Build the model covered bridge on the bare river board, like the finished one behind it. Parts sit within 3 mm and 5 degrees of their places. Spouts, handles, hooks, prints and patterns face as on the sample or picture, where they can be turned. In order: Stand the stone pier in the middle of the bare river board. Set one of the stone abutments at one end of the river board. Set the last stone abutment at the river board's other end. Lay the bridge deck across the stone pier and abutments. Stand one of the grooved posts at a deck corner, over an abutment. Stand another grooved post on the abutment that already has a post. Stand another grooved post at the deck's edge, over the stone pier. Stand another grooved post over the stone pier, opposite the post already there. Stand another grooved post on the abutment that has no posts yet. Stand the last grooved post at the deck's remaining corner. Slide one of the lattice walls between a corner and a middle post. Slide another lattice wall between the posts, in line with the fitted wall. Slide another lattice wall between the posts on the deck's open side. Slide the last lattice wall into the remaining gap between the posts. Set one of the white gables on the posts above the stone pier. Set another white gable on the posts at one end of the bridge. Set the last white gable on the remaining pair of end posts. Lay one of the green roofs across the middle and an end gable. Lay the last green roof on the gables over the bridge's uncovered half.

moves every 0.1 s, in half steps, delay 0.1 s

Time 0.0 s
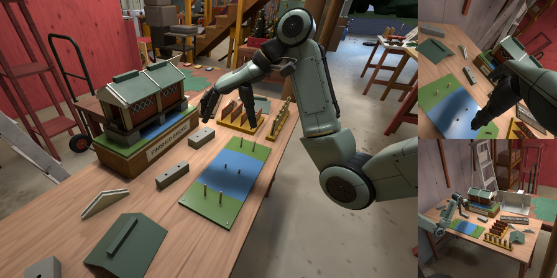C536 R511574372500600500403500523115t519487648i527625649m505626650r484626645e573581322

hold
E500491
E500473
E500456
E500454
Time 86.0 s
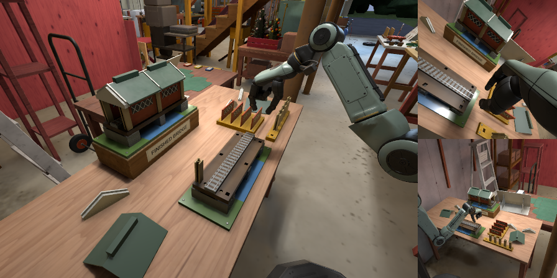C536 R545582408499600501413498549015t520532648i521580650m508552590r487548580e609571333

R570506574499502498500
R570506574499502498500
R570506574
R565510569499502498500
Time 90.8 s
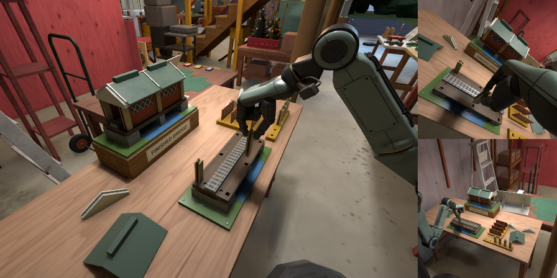C536 R524578360500600501416500554002t518540648i522569650m508554576r487551568e612573317

R444496414
R455520429498500501500
R467544447
R482550471
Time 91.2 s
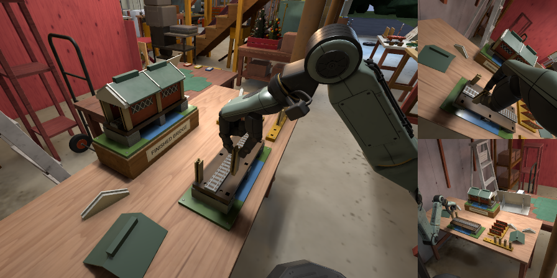C536 R512579342500600501416500555002t521540648i522569650m508554576r487551568e607573316

R493542492
R501524502
R501508502
hold
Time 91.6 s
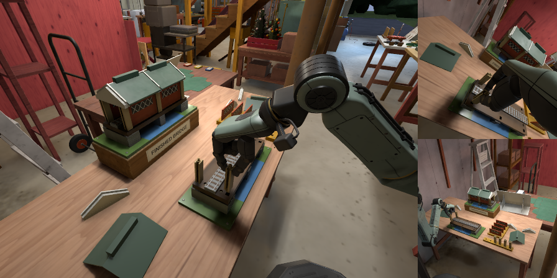C536 R510587338500600500416500555002t521540648i522569650m508554576r487551568e611573315

hold
hold
R501500502498498501500
R501502502498496501500
R501504502498494501500t505529488
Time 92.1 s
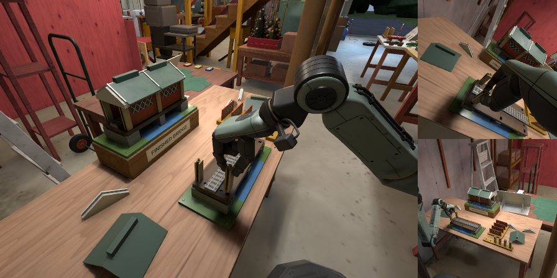C536 R509588338500600500416500554002t521540648i522569650m508554576r487551568e611573315

R501504502498494501500
R501502502498494501500
R501504502498494501500
R500506500
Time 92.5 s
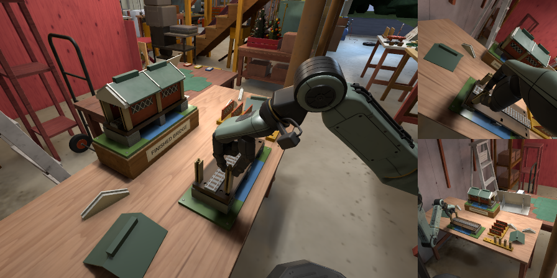C536 R510588338499600498414500550002t521541648i522569650m508554576r487551568e612573315

R500508500500498500500
R500512500500498500500
R500514500
R500508500
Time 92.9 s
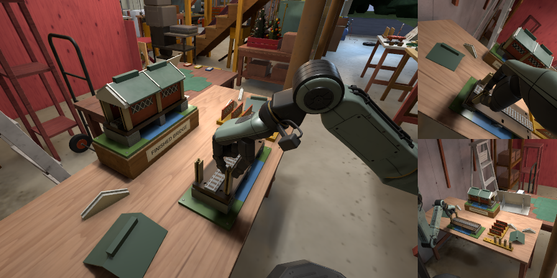C536 R509590338499600498412500548002t521541648i522569650m508554576r487551568e613573314

hold
hold
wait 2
R500510500
R500518500
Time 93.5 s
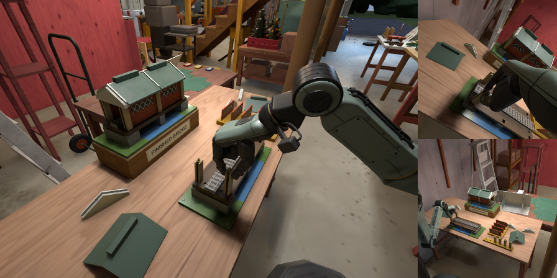C536 R509591338499600498412500548002t521541648i522569650m508554576r487551568e614573314

R501522502
R501524502
R500518500
R502512499t504528489
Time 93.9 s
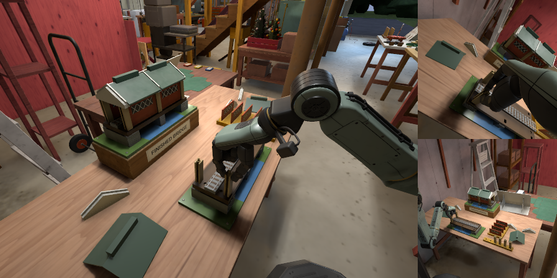C536 R509594338498600498412499548001t521541648i522569650m508554576r487551568e615574314

hold
hold
hold
R502514499
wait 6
R502508499t502515496i502485495
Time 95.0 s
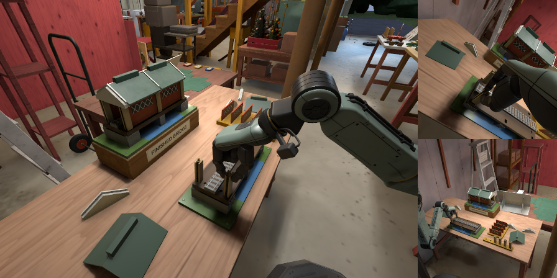C536 R509594338498600498412499548001t521541648i522569650m508554576r487551568e615574314

R502504499t500499500i500499500
R500502500i500501500
hold
R502500499t500500499i500501500
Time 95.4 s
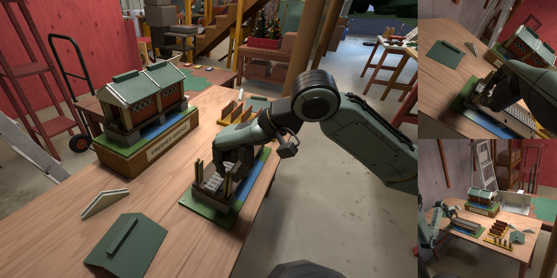C536 R509594338499600498412500548005t520539648i522571651m508554576r487551568e615574314

hold
Rt500496500i499504499m500500501r500500501
Rt500492501i499509499m500501504r500498505
Rt499494501i498509499m500498508r500499506
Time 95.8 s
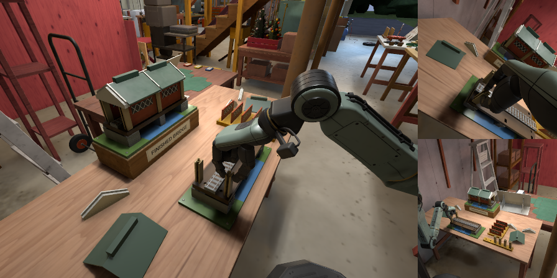C536 R510594338499600498412500548008t520537648i522573650m508554577r487551568e615574314

Rt499497501i499505500m500496507r500499506
R501496502m499499507r500499506
R501480502m499500506r500499506
R501458502i500499500r500499504
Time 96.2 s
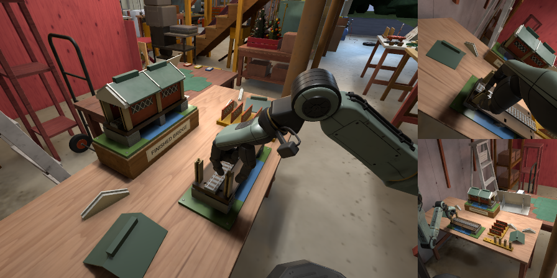C536 R510593338499600498412500548015t519532649i520581650m508552586r487549576e615574314

R506432511
R515422524
R533448553
R550482580
